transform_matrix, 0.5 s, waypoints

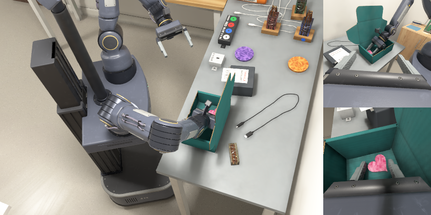R 451 -147 840, 48 60 -64, 78 -63 0, 59. L 347 74 1051, 24 -91 -32, -97 -26 0, 110. Base. Camera 300 -949 2178, -5 55 -83, 98 -13 -14
right matrix: 0.406 0.777 0.481 0.451 0.498 -0.630 0.597 -0.147 0.767 -0.003 -0.642 0.840; gripper: 0.059
left matrix: 0.087 -0.966 0.242 0.347 -0.313 -0.257 -0.915 0.074 0.946 0.004 -0.324 1.051; gripper: 0.110
base: 0.000 0.000 0.000

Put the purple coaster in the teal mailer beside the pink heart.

right matrix: 0.406 0.775 0.484 0.411 0.499 -0.632 0.593 -0.169 0.766 0.001 -0.643 0.949
left matrix: 0.086 -0.966 0.242 0.347 -0.312 -0.257 -0.915 0.074 0.946 0.003 -0.324 1.051
